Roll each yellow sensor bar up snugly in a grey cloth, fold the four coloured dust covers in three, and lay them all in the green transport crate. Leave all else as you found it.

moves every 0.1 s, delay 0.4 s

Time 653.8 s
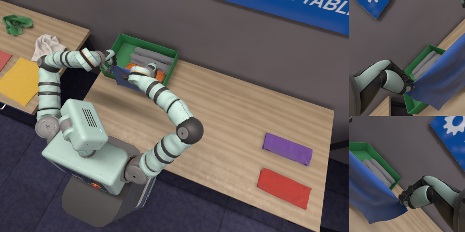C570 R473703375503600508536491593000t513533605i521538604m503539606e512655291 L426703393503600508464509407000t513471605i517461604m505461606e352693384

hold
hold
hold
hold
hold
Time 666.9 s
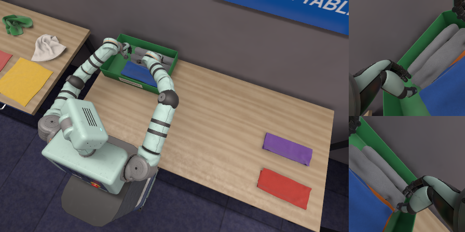C570 R476750423500600500537500593024t513521605i518558605m503558605e494687333 L429750442500600500463500407025t513479604i517442606m503442605e362736383

hold
hold
hold
L500497498
R499498499
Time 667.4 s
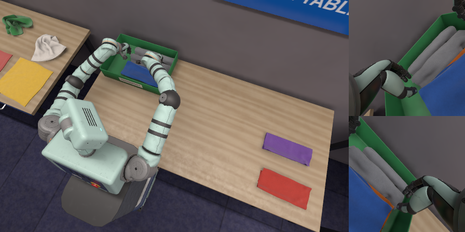C570 R476749421500600500537500593024t513521605i518558605m503558605e495686332 L429749440500600500463500407025t513479604i517442606m503442605e362736383

hold
R500499499 L500498498
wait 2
R503497490t500499500m500501500 L503497490i500499500m500499500
R506495480 L506496480
R510494469501501500500 L510495470
R513494461 L513494462
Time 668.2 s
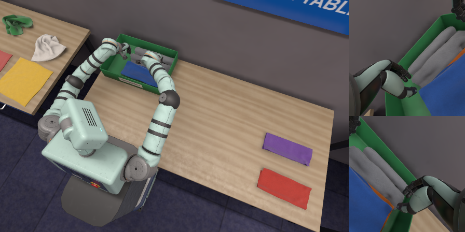C570 R476749422500600500537500593024t513521605i518558605m503558605e495686332 L429749440500600500463500407025t513479604i517442606m503442605e362736383

R515494458e524481474 L515494459
R516495459e523485474 L516495459
R516497459e523490474 L516497460
R516499459e522492473 L516499460
R517499460e522494472 L517499460
